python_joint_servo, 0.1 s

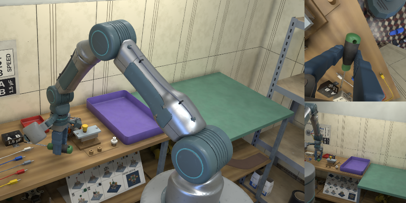R joints 6 55 90 7 35 -34, 630 -47 54, 0 7 -100, -39 92 6, 32. Torso joints 261. Camera -208 717 930, 44 -76 -48, -82 -55 12
arm.servo_j([0.106, 0.954, 1.579, 0.114, 0.619, -0.599])
arm.gripper.move(0.032)
torso.move(0.261)

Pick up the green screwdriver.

arm.servo_j([0.105, 0.962, 1.630, 0.185, 0.558, -0.295])
arm.gripper.move(0.000)
